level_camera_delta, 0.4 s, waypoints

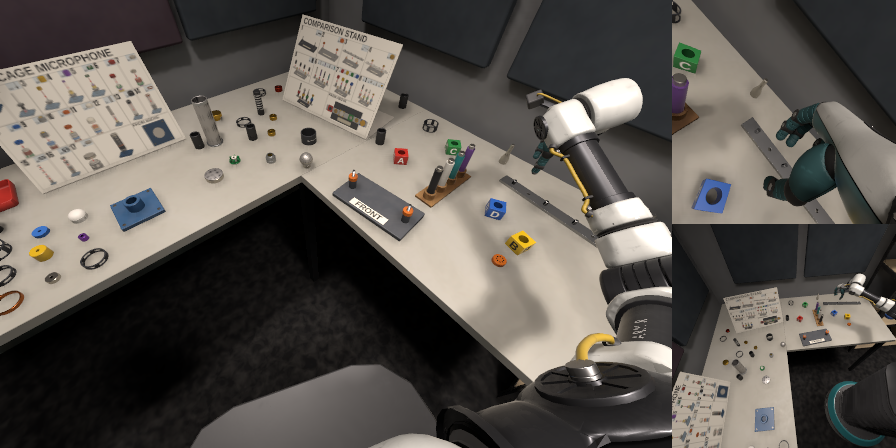R 504 436 542, 1 100 0, 56 0 83, 46, tips 16 17 125, 24 78 125, 6 78 125, -10 40 66, -22 39 60. Base. Head -18 48. Camera 596, 1 79 62, 100 -2 0

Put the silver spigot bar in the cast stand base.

R603519473500534500500t500500500i500500500m500500500r500500500l501500500 B500500500
